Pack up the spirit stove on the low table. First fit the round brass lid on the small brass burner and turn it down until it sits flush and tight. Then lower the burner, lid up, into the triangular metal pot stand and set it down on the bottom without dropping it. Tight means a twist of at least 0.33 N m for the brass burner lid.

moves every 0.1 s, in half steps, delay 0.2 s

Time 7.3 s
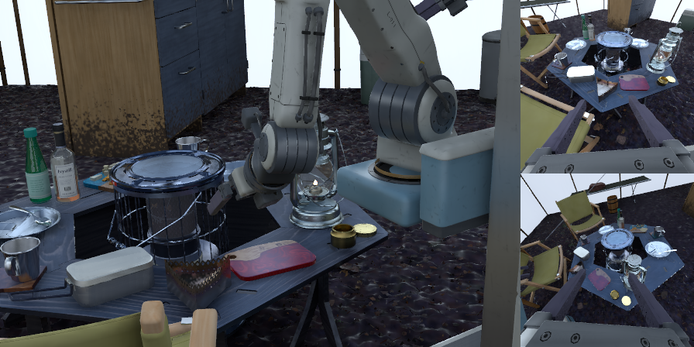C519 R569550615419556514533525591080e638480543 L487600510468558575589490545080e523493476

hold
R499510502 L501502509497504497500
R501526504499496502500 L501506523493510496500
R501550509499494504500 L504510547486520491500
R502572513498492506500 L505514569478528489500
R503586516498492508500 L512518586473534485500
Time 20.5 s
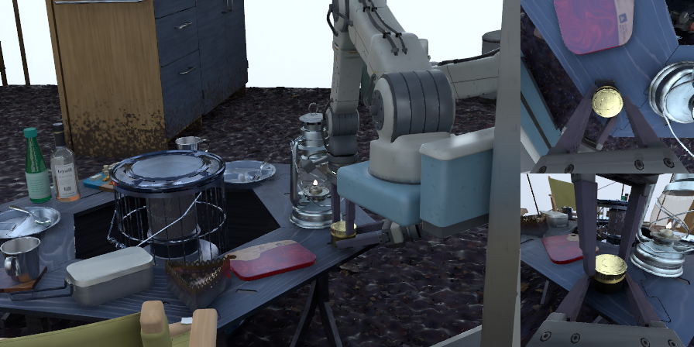C519 R539668616408528528529500596058e585579614 L541661616500600499476501597057e545533581

L502506501503568499500
L502504501501568498500
L502506501501566498500
L502506501500568500500
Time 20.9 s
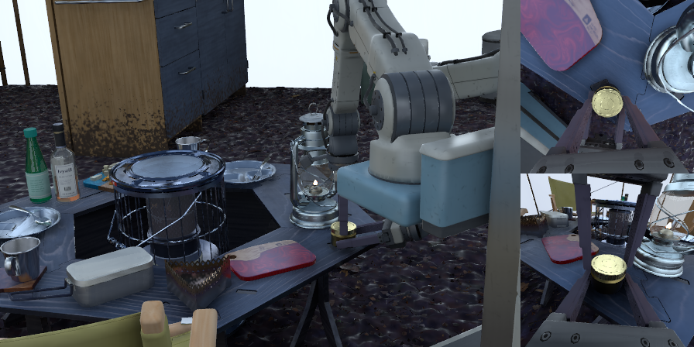C519 R539668616408528529530500595058e584579614 L541661616500600500514500599057e545533581

L502504501500560500500
R500500500500500500500 L500500500500496500500
hold
hold
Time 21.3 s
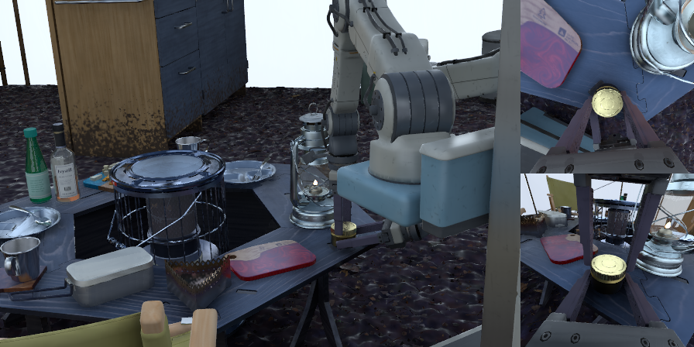C519 R539668616409528530531500595058e584579613 L541661616500600499544501590057e545533581

hold
hold
hold
hold
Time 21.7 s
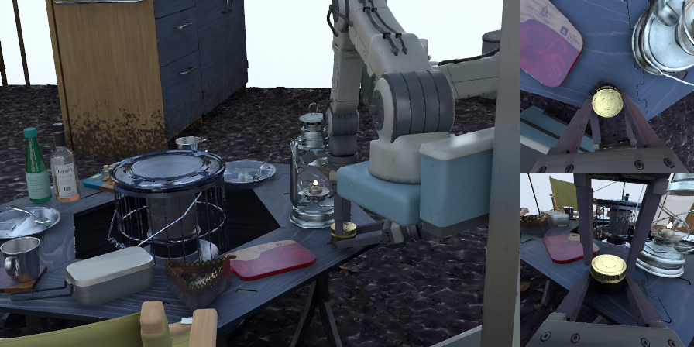C519 R539668616408528528529500596058e585579614 L541661616500600499535501594057e545533581

hold
R500500500500504500522
hold
hold
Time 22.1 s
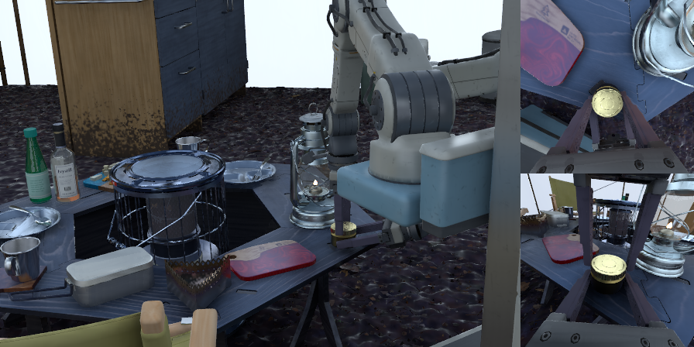C519 R539668616408528528529500596066e585579614 L541661616500600499534501594057e545533581

hold
R504498499 L500494500
R520496496 L500474500
R538492491 L497448497
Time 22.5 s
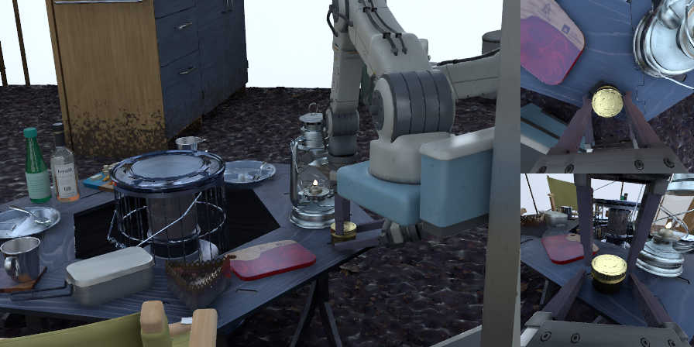C519 R539668616409528529530500595080e584579613 L541661616500600499532501595057e545533581

R555486484 L489416488500494500500
R567480480 L474396477500490500500
R570470478 L448398454500484500500
R567464480 L423416433500482500500
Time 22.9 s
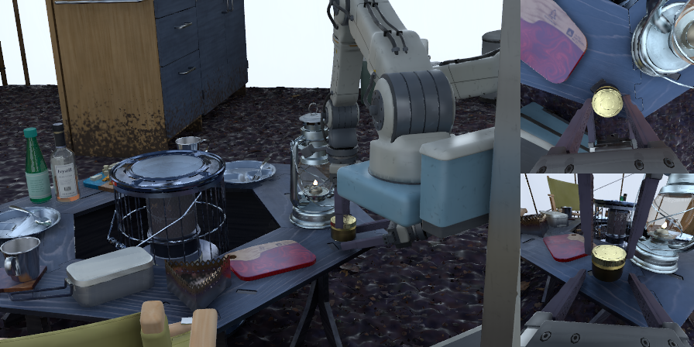C519 R546666614409528529531500595080e589579617 L539651615500600500530500595057e545524577

R555460484 L405444415500482500500
R542464486 L394468405500482500500
L389482401500482500500
R512486495 L388488399500482500500
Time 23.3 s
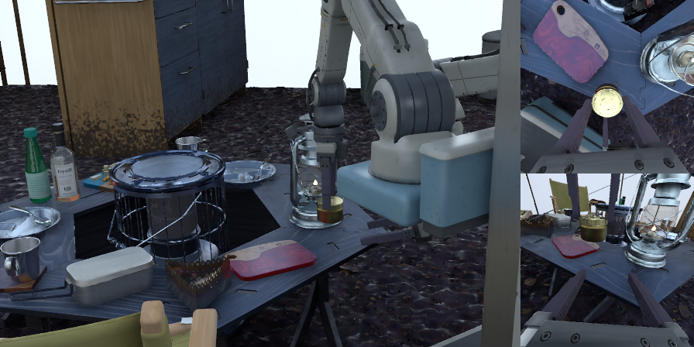C519 R555661612409529530531500595080e597577623 L526640604500600500521500598057e537513568

L387488401500482500500
L387490401499482502500
L385490400497482501500
L385490400499482502500
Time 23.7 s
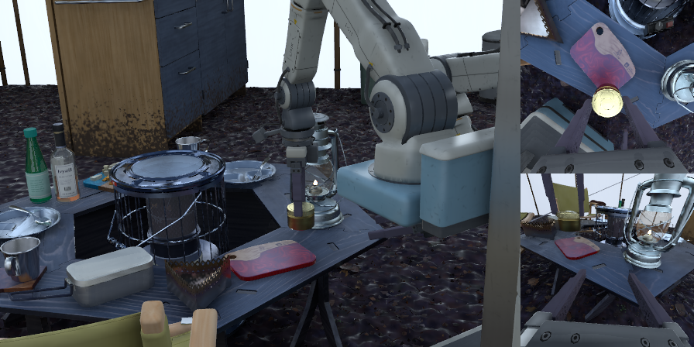C519 R557659611409528529531500595080e599576624 L511639590500600501513499599057e525509560

L386490398500482500500
L388490399500482500500
L393490403500482500500
L400490411499484502500
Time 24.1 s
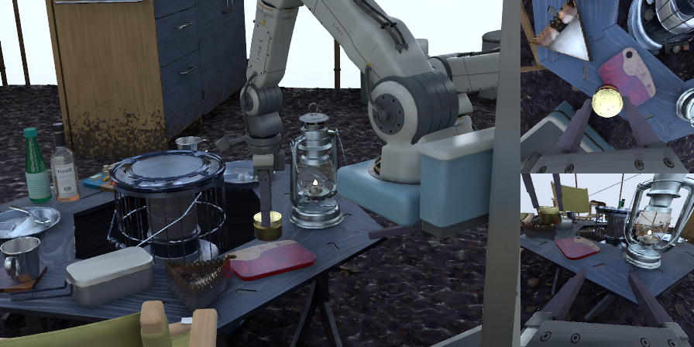C519 R557659611409528529531500595080e599576624 L493637575500600501503499600057e513507549

L418492428499486502500
L439494447499488502500
L462496467
L480498483
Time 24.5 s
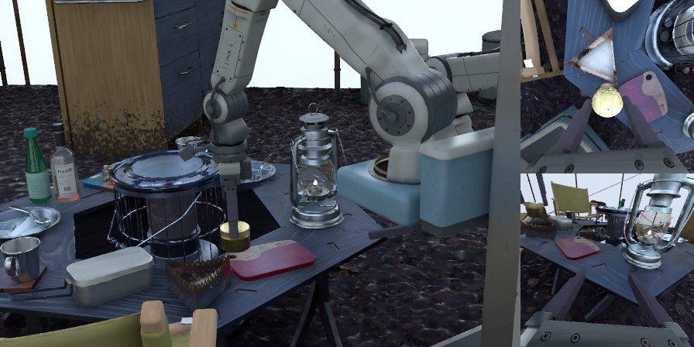C519 R557659611409528529531500595080e599576624 L479636562500600501495499600057e506507541

hold
hold
hold
hold
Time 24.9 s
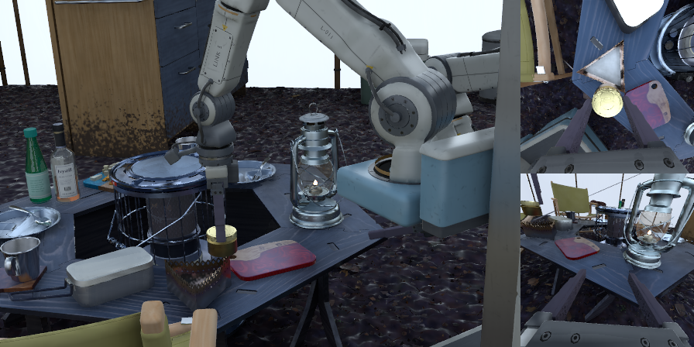C519 R557659611409528529531500595080e599576624 L475636559500600501492499600057e504507539

hold
hold
hold
hold
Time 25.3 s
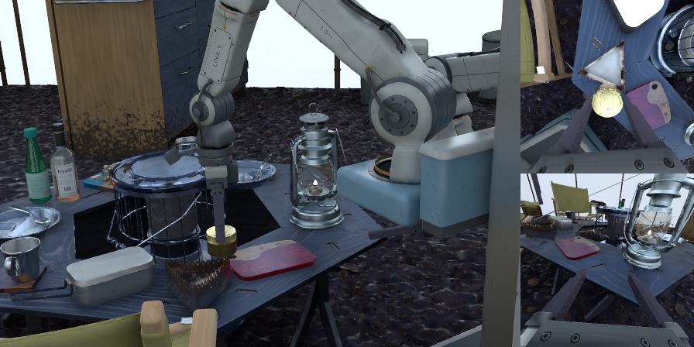C519 R557659611409528529531500595080e599576624 L475636559500600501492499600057e504507539

L496498499
L482500498
L465502497498502499500
L444504497
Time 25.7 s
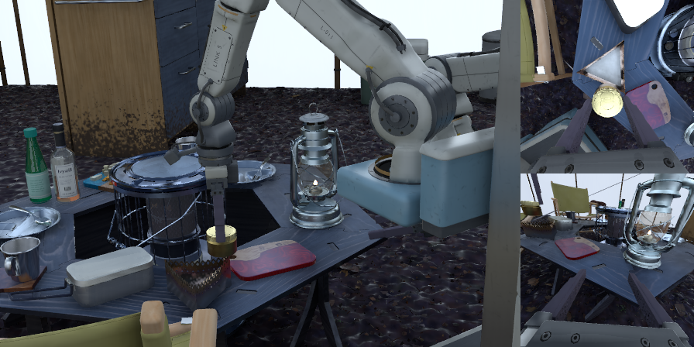C519 R557659611409528529531500595080e599576624 L475636559500600501492499600057e504508539

L434510496
L436526496500502500500
L448548498
L467566498
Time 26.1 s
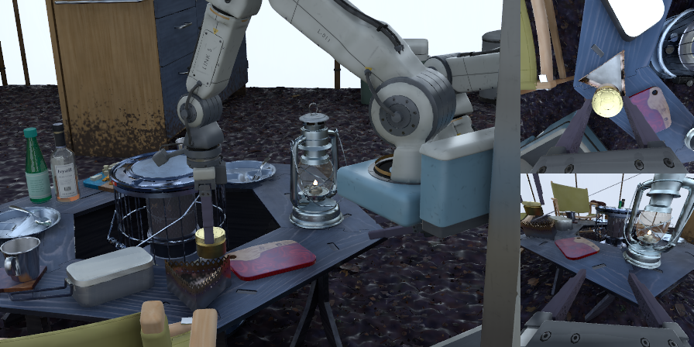C519 R557659611409528529531500595080e599576624 L467637559500600500493500600057e500512538

L483576501
L494580500
L498578499
L500568500
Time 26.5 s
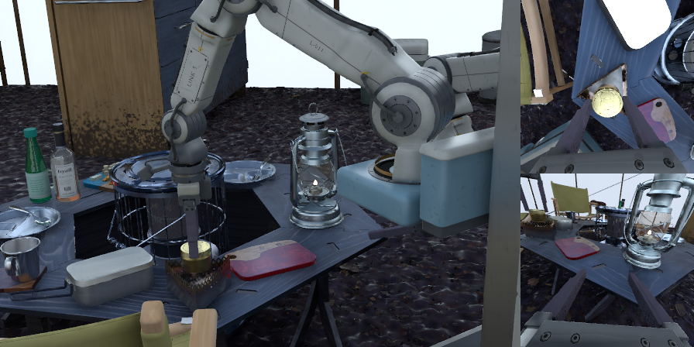C519 R557659611409528529531500595080e599576624 L462647558500600500494500600057e494521540

L500556500
L500538500
L500524500
L500514500
